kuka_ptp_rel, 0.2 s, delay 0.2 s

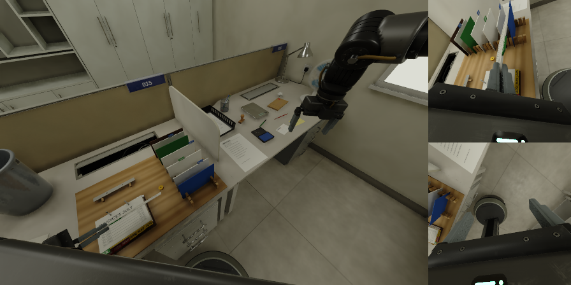R joints 125 28 -126 90 -72 31 147, 569 -285 428, 0 0 -100, 0 -100 0, 110. L joints -42 91 -74 137 70 14 -8, 204 389 236, 79 -41 -45, -61 -58 -54, 4. Torso joints 829. Base. Camera 130 10 776, 69 8 -72, 12 -99 0

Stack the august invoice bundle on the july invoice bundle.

L: PTP_REL {A1 0.12, A2 -4.42, A3 0.50, A4 -6.48, A5 3.71, A6 2.39, A7 -3.39}
L: GRIP(0.0)
